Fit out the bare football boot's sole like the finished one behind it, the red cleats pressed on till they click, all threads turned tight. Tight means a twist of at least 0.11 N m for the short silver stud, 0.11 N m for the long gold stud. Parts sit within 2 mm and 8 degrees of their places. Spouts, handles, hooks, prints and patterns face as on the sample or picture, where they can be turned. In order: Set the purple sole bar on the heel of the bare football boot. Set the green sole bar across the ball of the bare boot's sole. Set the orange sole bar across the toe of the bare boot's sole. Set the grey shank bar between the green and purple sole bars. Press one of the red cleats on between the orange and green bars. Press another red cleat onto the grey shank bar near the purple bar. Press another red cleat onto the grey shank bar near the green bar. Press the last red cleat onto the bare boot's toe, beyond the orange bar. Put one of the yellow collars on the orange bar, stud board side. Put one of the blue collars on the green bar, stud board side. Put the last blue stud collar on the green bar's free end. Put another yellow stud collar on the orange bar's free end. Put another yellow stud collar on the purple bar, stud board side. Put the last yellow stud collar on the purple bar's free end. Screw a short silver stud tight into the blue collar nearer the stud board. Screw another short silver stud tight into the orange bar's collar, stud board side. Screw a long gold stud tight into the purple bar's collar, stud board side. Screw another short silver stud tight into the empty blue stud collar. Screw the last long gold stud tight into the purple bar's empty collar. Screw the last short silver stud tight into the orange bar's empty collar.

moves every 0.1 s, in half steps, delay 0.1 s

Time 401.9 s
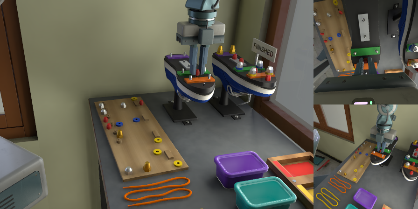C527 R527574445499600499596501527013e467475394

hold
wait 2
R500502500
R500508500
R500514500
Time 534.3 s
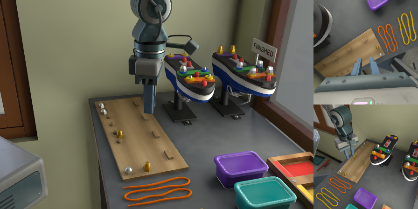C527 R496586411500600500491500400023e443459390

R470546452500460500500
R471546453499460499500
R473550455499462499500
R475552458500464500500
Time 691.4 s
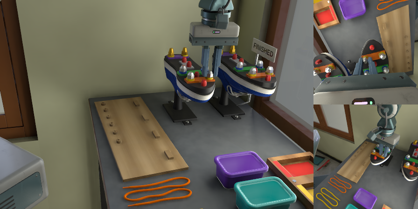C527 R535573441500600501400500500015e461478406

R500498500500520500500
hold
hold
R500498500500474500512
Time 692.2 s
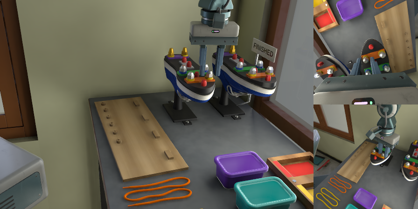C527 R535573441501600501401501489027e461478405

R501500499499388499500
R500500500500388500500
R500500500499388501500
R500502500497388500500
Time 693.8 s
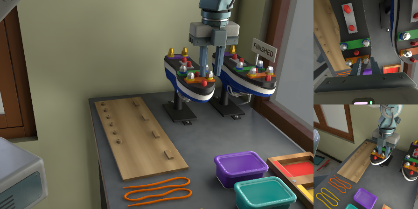C527 R535573440500600500595500530027e477478383

R500500500497388500500
R500500500500388500500
R500502500500388500500
R500500500497390500500
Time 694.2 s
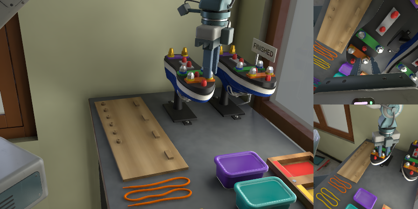C527 R535573441501600500542500591027e481481378

R500500500497398500500
R500500500500436500500
R500500500500476500500
R500500500500496500500
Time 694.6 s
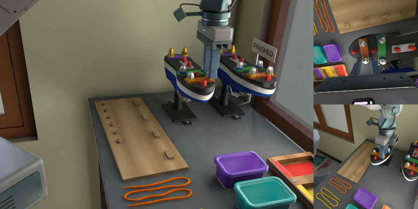C527 R535573441501600500475500597027e484483374

R499500501500500500473
hold
hold
hold
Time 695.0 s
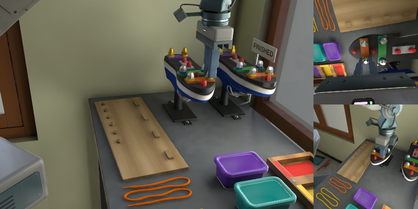C527 R535573441501600500473500596015e484483374

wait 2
R500498500500534500500
R500498500501570501500
R500498500503592500500
R500498500503604500500e483488518
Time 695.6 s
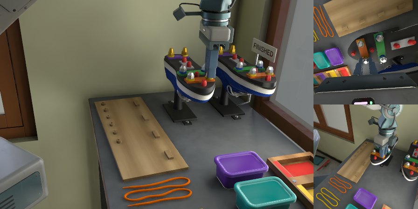C527 R535573441501600500498500600015e483482376

R499498501503610500500
R499498501503612500500
R499498501503612500500
R499498501503612500500
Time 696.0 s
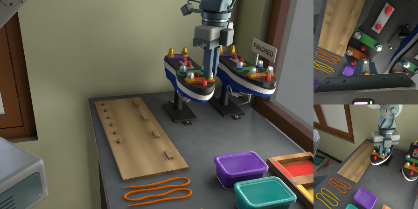C527 R535573440500600500570500571015e479480380

R499498501503612500500
R500498503503612500500
R500498503503612500500
R501498501503612500500
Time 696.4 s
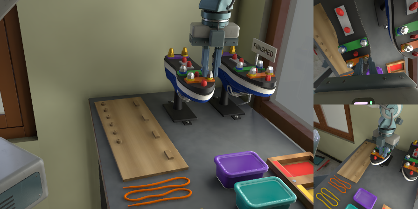C527 R535573440500600500600500496015e475478386

R501498501503612500500
R501498501503612500500e488496519
R501498501503612500500
R501498501503612500500
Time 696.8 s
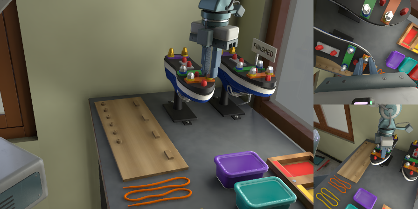C527 R534573440500600500564500423015e471477391

R501498501503612500500
R501498501503612500500
R501498501503608500500
R501498501503600500500
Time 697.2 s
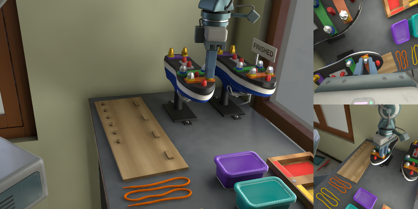C527 R534573440500600500486500401015e468477396

R501498501503580500500
R501498501501564499500
R501498501501556499500
R501498501501554499500
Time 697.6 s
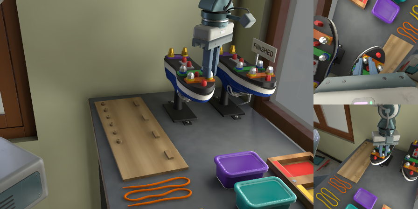C527 R534573441500600501431500428015e465477401

R500496500501552499500
R500496500501552499500
R500496500503552500500
R500496500503550500500
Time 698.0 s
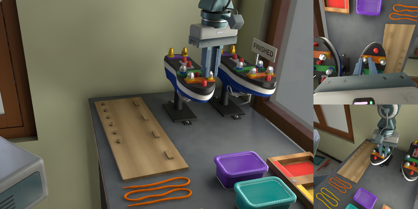C527 R535573441500600500408500460015e463477403

R500496500501540499500
R500500500500490500500
hold
hold
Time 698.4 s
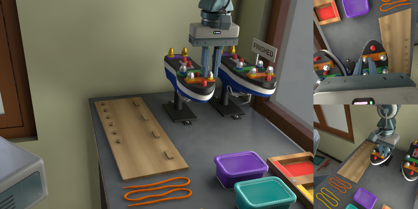C527 R535573441500600501402501479015e462478405

hold
hold
R500500500500498500512
hold
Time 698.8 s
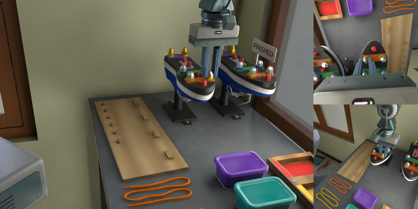C527 R535573441500600501403500474015e462478404

hold
hold
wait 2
R499490499
R499478499
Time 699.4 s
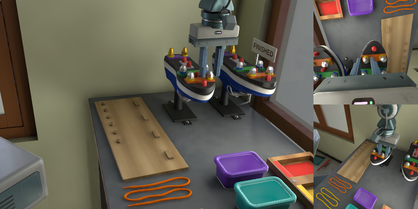C527 R535573441500600501404500474027e463478404

R497474500
R493476498500496500500
R475478493500488500500
R455478489500482500500
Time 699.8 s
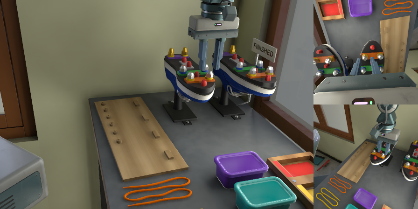C527 R533568440500600501404500472027e461476403

R434474484499474499500
R421470477497466500500
R411468475499462501500
R411468475499462501500
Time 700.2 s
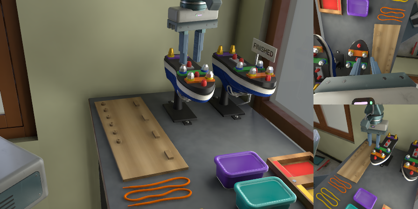C527 R519562436500600501412501452027e451466397

R411470475499462501500
R412470477500462500500
R421472477499466499500
R432476481497472500500
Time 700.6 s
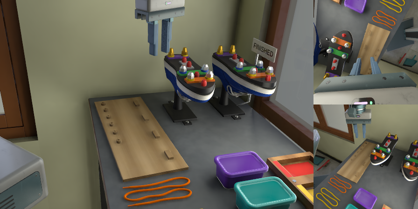C527 R500556431501600501430501429027e438456386

R447480486499478501500
R461484489499482501500
R475488493499488501500
R487494498499494501500
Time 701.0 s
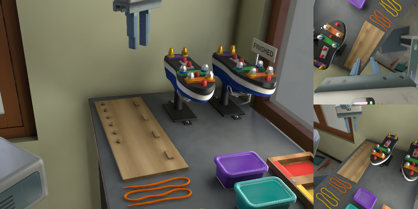C527 R489551427501600500442500419027e430451377

hold
hold
hold
hold
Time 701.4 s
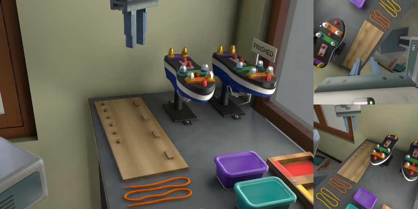C527 R488551427500600499443500418027e429451376

hold
hold
hold
hold
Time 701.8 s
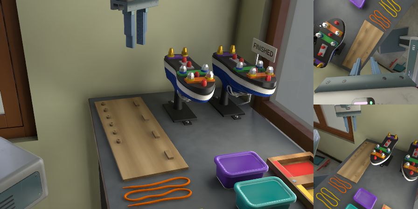C527 R488551427500600499443500418027e429451376

done
